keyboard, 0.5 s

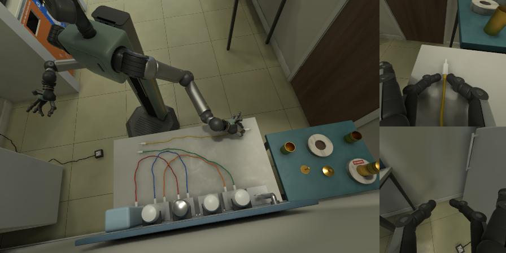R -961 1015 545, -9 35 -93, -100 1 10, 26, tips 0 -23 145, 23 102 129, 0 21 147, -23 103 129. L 275 1113 459, 76 63 15, 20 0 -98, 9, tips 0 17 143, 23 -99 132, 0 -11 143, -23 -101 131. Base. Camera 1138, -5 92 40, 100 5 0

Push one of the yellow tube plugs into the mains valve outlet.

R> a1 w1 L> d2 f17 w1 x2 thumb 0 0 2 index 0 -1 -2 middle 0 0 3 ring 0 -1 -2
